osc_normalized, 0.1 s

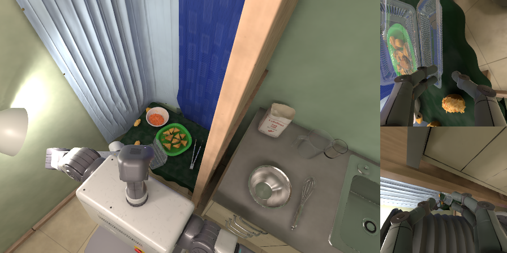R 178 -260 373, 75 58 -31, 4 -51 -86, 30, tips 0 -24 146, 12 23 147, -12 23 147. L 409 356 47, 48 -35 -81, -65 47 -59, 27, tips 0 25 146, 12 -20 146, -12 -20 146. Camera 3 -191 1605, 43 20 -88, 50 -87 5

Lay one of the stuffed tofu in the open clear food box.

[0.000, 0.000, 0.000, 0.000, 0.000, 0.000, 0.52, 0.000, 0.000, 0.000, 0.000, 0.000, 0.000, 0.000, 0.000, 0.000, -0.018, 0.013, 0.043, -0.044, 0.034, 0.090, 0.62, 0.000, 0.000, 0.000, 0.000, 0.000, 0.000, 0.000, 0.000, 0.000]
